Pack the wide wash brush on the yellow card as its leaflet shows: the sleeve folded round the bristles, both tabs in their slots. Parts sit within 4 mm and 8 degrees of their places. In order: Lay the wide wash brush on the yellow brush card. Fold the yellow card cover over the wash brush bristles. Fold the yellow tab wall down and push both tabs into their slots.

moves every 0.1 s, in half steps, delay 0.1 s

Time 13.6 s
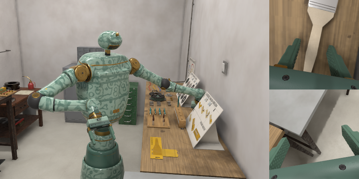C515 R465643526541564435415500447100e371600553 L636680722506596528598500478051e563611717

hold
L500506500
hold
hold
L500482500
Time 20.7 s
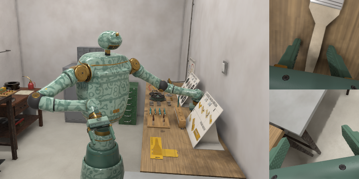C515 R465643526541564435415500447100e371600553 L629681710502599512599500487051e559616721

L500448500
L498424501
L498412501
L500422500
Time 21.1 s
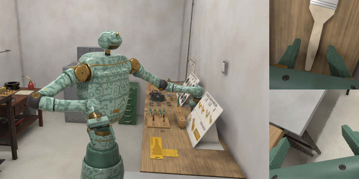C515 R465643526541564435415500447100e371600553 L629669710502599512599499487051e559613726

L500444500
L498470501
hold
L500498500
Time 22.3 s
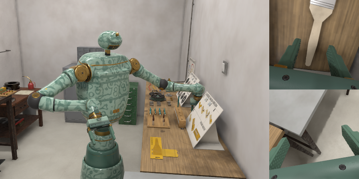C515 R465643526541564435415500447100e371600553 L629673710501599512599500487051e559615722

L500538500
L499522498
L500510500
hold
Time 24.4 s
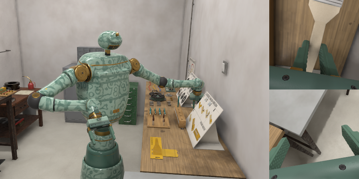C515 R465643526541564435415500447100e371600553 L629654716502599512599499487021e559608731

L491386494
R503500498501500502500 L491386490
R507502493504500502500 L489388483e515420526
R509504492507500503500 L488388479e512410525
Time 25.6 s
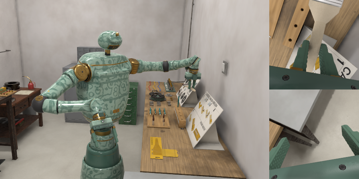C515 R469646524534577446415500447100e378604551 L607613687499599513598498522021e566578736

R507508500513500508500 L432512411497460502500
R507508500513500508500 L432512411498460501500
R506506501512500507500 L431514412498462501500
R506506501512500507500 L431516412498462501500
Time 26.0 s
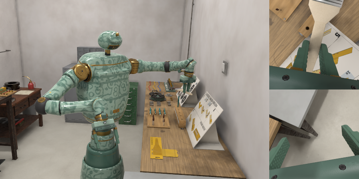C515 R470648524529584453415500447100e382606549 L592616669495599511587499549021e569577728

R506508498513500508500 L431516412498460501500
R508506497513500508500 L431516409498460501500
R508506497513500508500 L431520409497462502500
R506506498512498507500 L432522411497462502500
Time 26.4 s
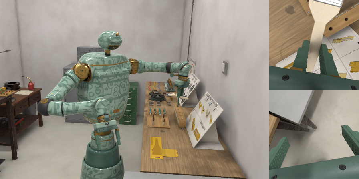C515 R472649523524589462415500447100e387607548 L578620650492599510570499571021e572577715

R507506500512498507500 L431522412498460501500
R507506500513500508500 L431524412497460499500
R509506499513500508500 L432526411497462499500
R508506497512500507500 L432530411498462501500
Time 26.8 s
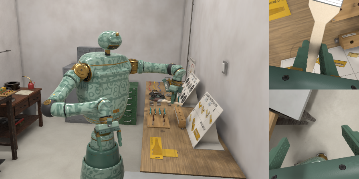C515 R474651523519594470416500446100e392608547 L563626632490599507547499588021e574578700

R508506497512500507500 L432530411498460501500
R506506498513500508500 L432532411497462499500e487520420
R506506498513500508500 L432532411496462501500
R508506497512500507500 L434534412496462501500
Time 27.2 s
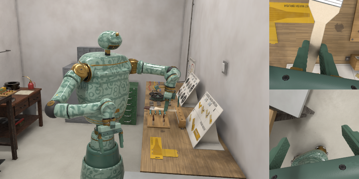C515 R475653522513597479416500446100e397609545 L549633613488599504520499598021e571582682

R509504499512500507500 L435536414497462499500
R507504500510500508500 L432538413497462499500
R506504498510500508500 L432538413497462499500
R506506498512500507500 L435538414497462499500e451524420
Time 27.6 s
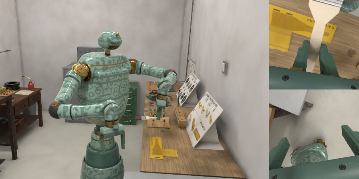C515 R477654522508599487416500446100e402609545 L535641595488599500492499600021e563584664

R506504498512500507500 L436540415497462499500e444528424
R506504498510500508500 L436542415497462499500
R506502498509500506500 L436540415496462501500
R504502499508500504500 L437540417496464501500
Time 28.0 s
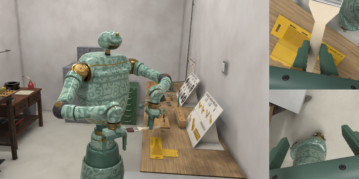C515 R478655521503600495416500446100e408608544 L522650578488599497465499594021e550590648

R503502501505500504500 L440538422497466499500
R503500501504500502500 L453530438497472499500
R503500501504500502500 L468520456497480499500
L483510478497490499500
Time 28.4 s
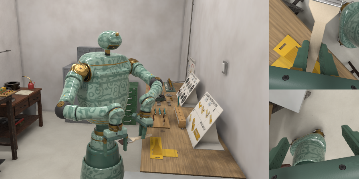C515 R479655521500600499416500446100e410608544 L512657564489599495447499585021e535592637

hold
L499500498
hold
hold
hold
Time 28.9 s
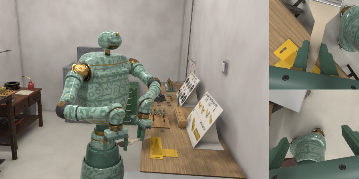C515 R479655521500600499416500446100e410608544 L511658563490599494446500584021e534593636

B500497505
B500491514
B499484525
L499498498 B499477534
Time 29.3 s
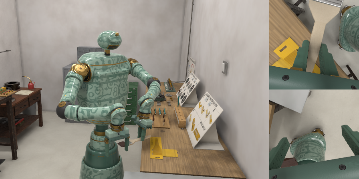C515 R483655520500600499418500443100e413608540 L513658564490599493443500582021e532593637

B499472543
B499466553
B499461561
B499457567
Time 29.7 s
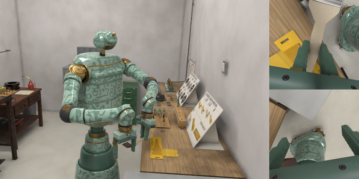C515 R495655517500600499428500431100e423608526 L518657565491599492431500572021e526593641

B499453572
B500450576
B500449580
B500448581
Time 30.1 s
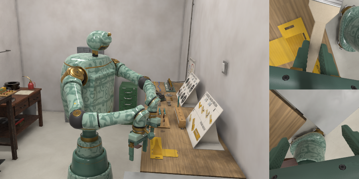C515 R513655517500600500445500417100e441608510 L525657568493599490416500555021e516593644

B500447582
B500448580
B499450578
B499452574
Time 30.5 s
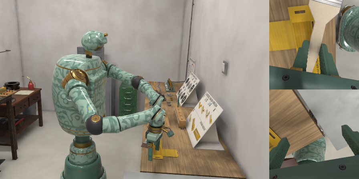C515 R532655521500600500466500406100e464608497 L532657574496599489406500533021e505593645

B499455568
B499460562
B499465555
B499470547
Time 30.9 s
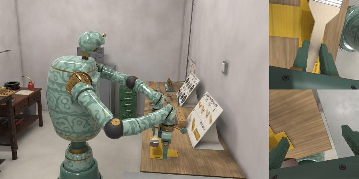C515 R546655527500600500485500401100e484608490 L536657579498599488401500515021e496593644

B499475537
B499482527
B500489518
hold
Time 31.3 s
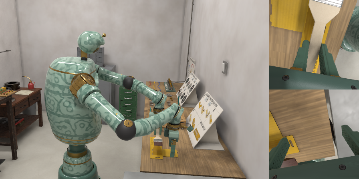C515 R553656530501600500493500400100e494608489 L538657581499599488400500506021e492593643

hold
hold
hold
hold
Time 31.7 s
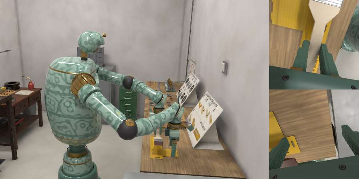C515 R553655531501600500494500400100e494608489 L538657582499599488400500506021e492593643

hold
hold
L499512513
L499526527
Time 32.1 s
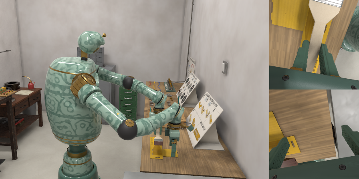C515 R553655531501600500494500400100e494608489 L538658583499599488400500506021e492593644

L501540545
L503550554
L502558557
L500560550
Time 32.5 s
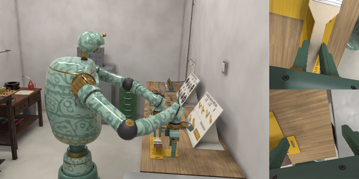C515 R553655531501600500494500400100e494608489 L538669593499599488400500506021e491599651

L500554532
L499544513500502500500
L499530503
L500518500
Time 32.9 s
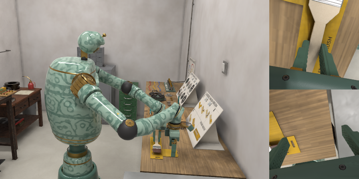C515 R553655531501600500493500400100e494608489 L538679597498599488400499507021e489604652

L500510500
hold
hold
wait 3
L497496499
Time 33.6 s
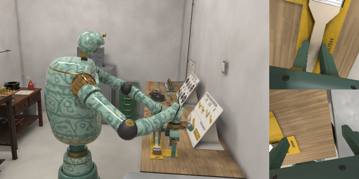C515 R553655531501600500494500400100e494608489 L539680597499599488400500507021e488605651

hold
hold
hold
L500498500500500500519
L498496501
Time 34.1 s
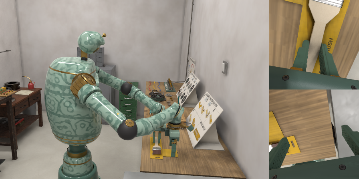C515 R553655531501600500494500400100e494608489 L538680597499599488400500507021e488605652

L499496498493500500500
R499500503 L499496498483500500500
R502504521 L499498498474500501500
R506508542 L500498500468500502500
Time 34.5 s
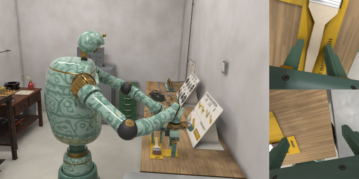C515 R553656531501600500493500400100e494608490 L538679597499598480400500507040e488607656

R512512564 L498498501463500503500
R516516581 L499496503463500503500
R515520591500500500500 L499496503463500503500
R515520594 L499498503462500501500
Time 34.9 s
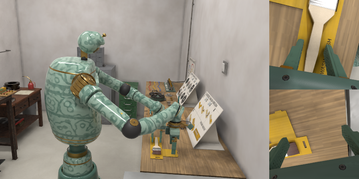C515 R556659546500600500494500400100e500611503 L538679597497589455400500507040e484612664

R514518592 L498498501462500501500
R514516585 L499498503463500503500
R511514567 L498496501466500504500
R509508545 L498498501471500503500
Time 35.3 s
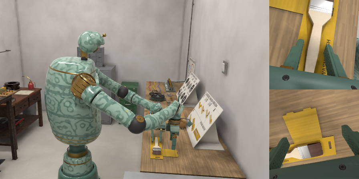C515 R559663565500600500493500400100e505612519 L539678598495574433400500507040e479619667

R503504522 L498502501479500502500
R500500507 L497506499488500501500
hold
hold
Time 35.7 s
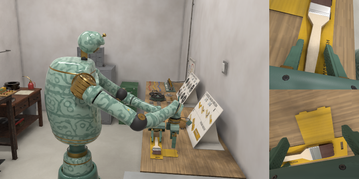C515 R560664569500600500493500400100e506612521 L538679598495564424400500507040e478621665

hold
R503516498 L498502501500500500469
R505536497 L498504501
R505552497 L498508501
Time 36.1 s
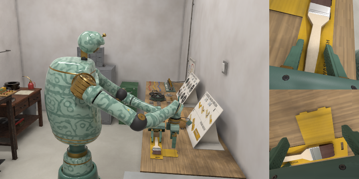C515 R561666569500600500493500400100e505613522 L538679598495564423400500507025e478621665

R507558496 L497510499
R505552497
R502540499
R500528500
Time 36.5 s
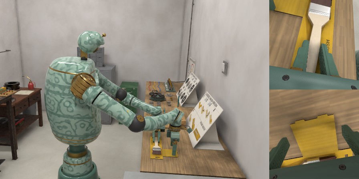C515 R562677568500600500493500400100e503616526 L538679598495564423400500507021e478621665

R500518500
R500508500
hold
hold
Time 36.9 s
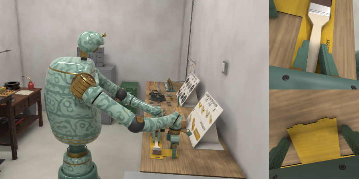C515 R562680568501600499493500400100e503617526 L538679598495564423400500507021e478621665

R500502500501500502481
R498500501
hold
R500500500502498499500
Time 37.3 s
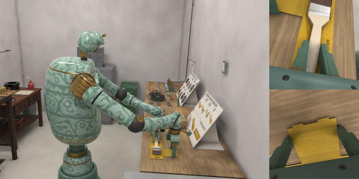C515 R561680568500600499493499400086e503617526 L538679598495564423400500507021e478621665

R500498500502498492500
R500494500502500484500
R498488501500500478500
R497486499499500474500
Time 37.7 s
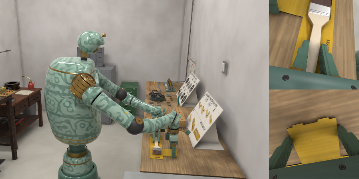C515 R561679568511599499493499400085e501619521 L538679598495564423400500507021e478621665

R497484499499500474500
R496484501499498474500
R496484501498498472500
R494484499498498472500
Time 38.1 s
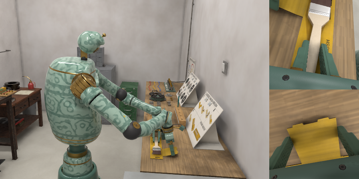C515 R561676568532595497493500400085e497622514 L538679598495563423400500507021e478621665

R493484500499498474500
R491484501499498474500
R488482501499498474500
R484480501499498474500
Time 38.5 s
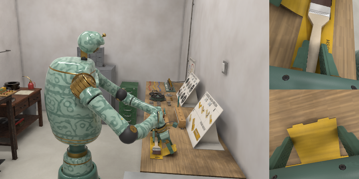C515 R559672568551586496493500400086e493624508 L538679598495563423400500507021e478621665

R465470502498498479500
R447464504498498487500
R446472505498498494500 L500510500
R455488504
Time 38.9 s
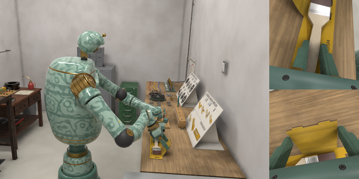C515 R550665569562578495493500400086e489626504 L538679598495563423400500507021e478621665

R473498503
hold
hold
R498504501
R500500500500500500500
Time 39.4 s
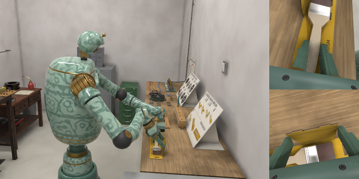C515 R547665569562578495493500400085e488627504 L538679598495563423400500507021e478621665

hold
hold
hold
R503500501500500500519
hold
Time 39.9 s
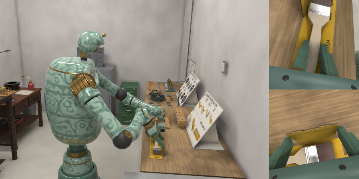C515 R547665569563578495493500400085e488627504 L538679598495563423400500507021e478621665

hold
hold
hold
R507506500500500507500
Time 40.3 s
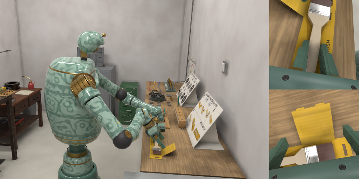C515 R547665569563578495493500400104e488627504 L538679598495563423400500507021e478621665

R516512499501498516500
R531514499503498522500
R539514498502500528500
R547512498502500532500
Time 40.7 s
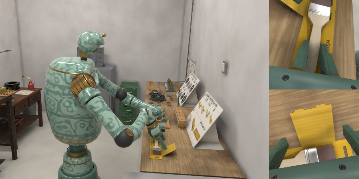C515 R552667569552585497494500400104e492624507 L538679598495563423400500507021e478621665

R549514498504500534500
R549514498504500534500
R548514496502500532500
R547512498502500532500
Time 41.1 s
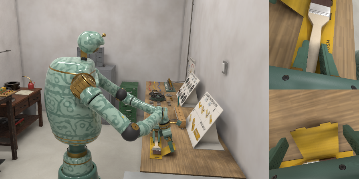C515 R562670568529596498494500400104e500619516 L538679598495563423400500507021e478621665

R544510497503500529500
R535508498501500523500
R525506498501500516500
R513504498500500507500
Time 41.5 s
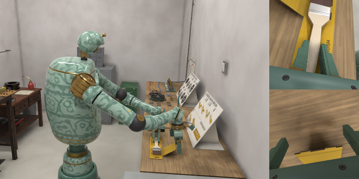C515 R570673568509600500494500400104e506612528 L538679598495563423400500507021e478621665

R504502499499500503500
hold
hold
R501500497508500497460
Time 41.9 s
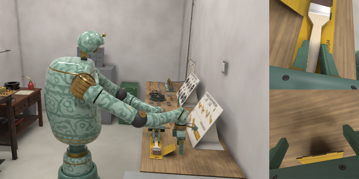C515 R571673568507600500494500400104e507612530 L538679598495563423400500507021e478621665

R502502496518500498460
R501502494528500498460
R499502496533500499460
R500500493538502499460
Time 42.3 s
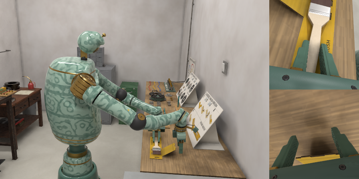C515 R571673567508599514494515401064e504615522 L538679598495563423400500507021e478621665

R500500493539502498460
R488500493539500498476
R475494495537500497500
R458474495525500498500
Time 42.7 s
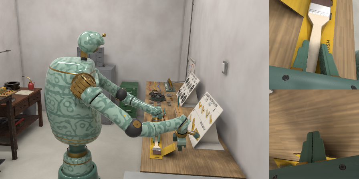C515 R569673566510591541494542409000e497620511 L538679598495563423400500507021e478621665

R441456499512500499500
R426458502506500501500
R417468505
R410488505
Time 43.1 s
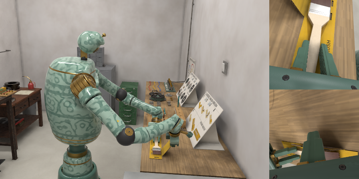C515 R557664566512586550495550414000e489622497 L538679598495563423400500507021e478621665

R410506505499498503500
R415526502
R421540498
R431542494
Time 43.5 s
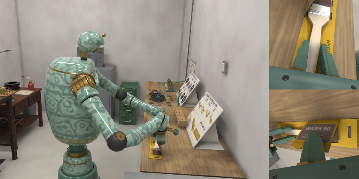C515 R538666567511586550495550414000e479624488 L538679598495563423400500507021e478621665

R441540491
R456536491
R469532494
R482520495
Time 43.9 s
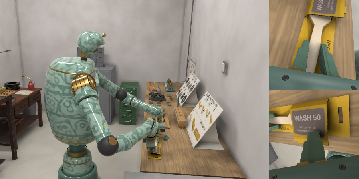C515 R527674565511586550495550414000e471626485 L538679597494563423400500508021e478621665

hold
hold
R487506502498506501500
R476510504498510501500
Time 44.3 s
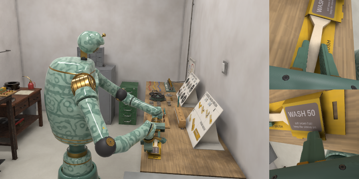C515 R526676565511586550494550414000e470627484 L538679597494563423400500508021e478621665

R479514505
R485520503499502503500
R489520502 L505510504
hold
